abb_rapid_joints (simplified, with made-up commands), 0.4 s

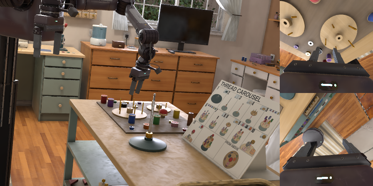R joints 6 125 0 127 -71 31 131, 366 -355 340, -1 0 -100, 0 -100 0, 110. L joints 98 46 -123 91 -72 9 -60, 470 309 111, -18 4 -98, -24 -97 0, 45. Torso joints 822. Base. Camera 1076 -1536 542, -29 93 -22, 94 32 13
T_ROB_R: MoveAbsJ [6.0,124.7,-0.4,127.4,-70.9,30.7,130.8], v10, fine, tool0;
T_ROB_R: g_MoveTo 110.0;
T_ROB_L: MoveAbsJ [98.2,46.2,-122.7,91.3,-72.1,9.3,-60.0], v10, fine, tool0;
T_ROB_L: g_MoveTo 44.9;
Set_torso [822.4];
Set_base [0.0,0.0,0.0];

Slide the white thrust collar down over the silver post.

T_ROB_R: MoveAbsJ [6.2,124.6,-0.6,127.5,-71.0,30.8,130.9], v10, fine, tool0;
T_ROB_L: MoveAbsJ [94.2,47.0,-120.7,77.8,-77.9,22.8,-45.1], v150, fine, tool0;
Set_base [-0.1,0.1,0.0];
